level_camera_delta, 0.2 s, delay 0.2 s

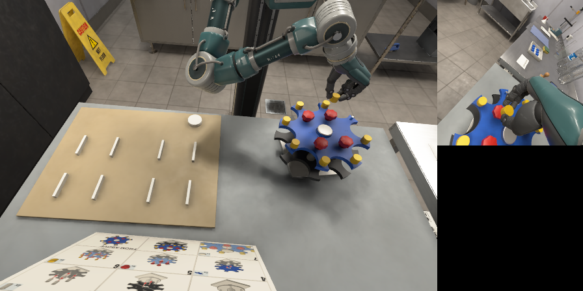R 344 394 473, -1 100 1, 100 1 -1, 14, tips 15 32 124, 24 59 125, 6 62 124, -10 43 56, -22 42 51. Base. Camera 611, 3 81 59, 100 -4 0

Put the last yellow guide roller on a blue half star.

R584535489499499500487t502513496i499494498m500494498r500499500l501500500 B500500500
